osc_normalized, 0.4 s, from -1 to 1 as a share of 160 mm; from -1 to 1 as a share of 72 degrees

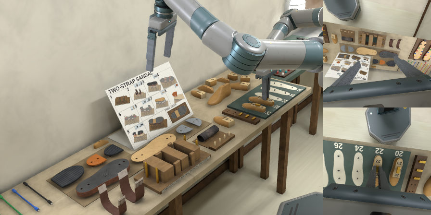R 402 -217 41, 0 0 -100, 32 95 0, 9. L 624 501 490, 20 0 -98, 0 100 0, 128. Base. Camera -21 1701 1001, 42 -78 -46, -89 -44 -8

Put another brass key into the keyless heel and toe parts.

[0.001, 0.001, -0.005, 0.000, 0.000, 0.000, 0.67, 0.000, 0.000, 0.000, 0.000, 0.000, 0.000, -1.00, 0.000, 0.000, 0.000]
